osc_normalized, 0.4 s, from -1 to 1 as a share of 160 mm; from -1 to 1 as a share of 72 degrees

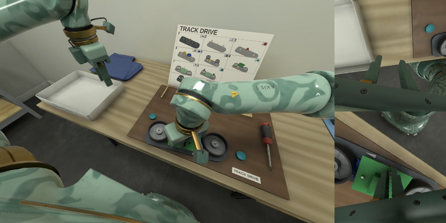R 337 34 62, 0 0 -100, -71 70 0, 7. L 408 351 191, 0 0 -100, -39 -92 0, 35. Base. Camera 176 28 426, 59 23 -78, 36 -93 0

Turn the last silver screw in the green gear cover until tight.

[0.001, -0.003, -0.001, 0.004, -0.004, -0.703, 0.99, 0.000, 0.000, 0.000, 0.000, 0.000, 0.000, 0.36, 0.000, 0.000, 0.000]
